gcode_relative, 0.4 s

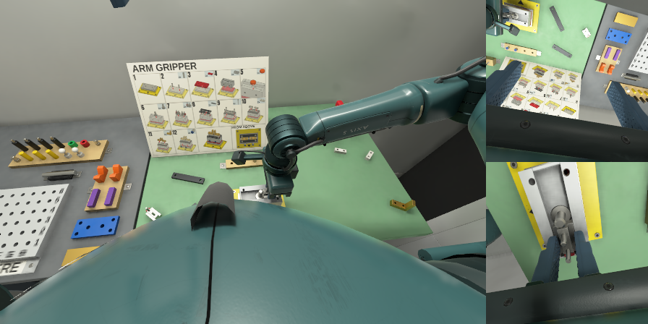R 324 -107 97, 0 0 -100, 100 0 0, 20. L 325 137 511, 0 0 -100, 0 100 0, 110. Base. Head -6 55. Camera 101 -8 558, 57 -6 -82, -11 -99 0

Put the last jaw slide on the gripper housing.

T1 G91 G1 X17.6 Y-10.8 Z51.1
T2 G91 G1 X12.5 Y74.6 Z-31.3 A0.1 B0.0 C9.2 S87.5
M100 (base) -0.2 0.3 0.0
